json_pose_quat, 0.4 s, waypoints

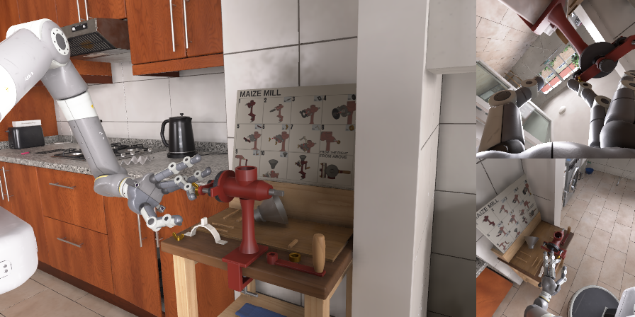R 508 10 131, 13 -98 -13, 70 0 72, 44, tips 0 -34 176, 30 122 159, 0 33 178, -30 125 157. Base. Camera 10 -628 389, 73 66 -18, 66 -75 -4
{"arm": {"position": [0.508, 0.010, 0.131], "rotation": [0.626, 0.679, 0.326, -0.202], "gripper": 0.044, "thumb": [0.000, -0.034, 0.176], "index": [0.030, 0.122, 0.159], "middle": [0.000, 0.033, 0.178], "ring": [-0.030, 0.125, 0.157]}, "base": [0.000, 0.000, 0.000]}

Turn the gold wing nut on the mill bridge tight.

{"arm": {"position": [0.541, 0.014, 0.151], "rotation": [0.623, 0.679, 0.331, -0.203], "gripper": 0.042, "thumb": [0.000, -0.035, 0.176], "index": [0.030, 0.126, 0.156], "middle": [0.000, 0.031, 0.178]}}
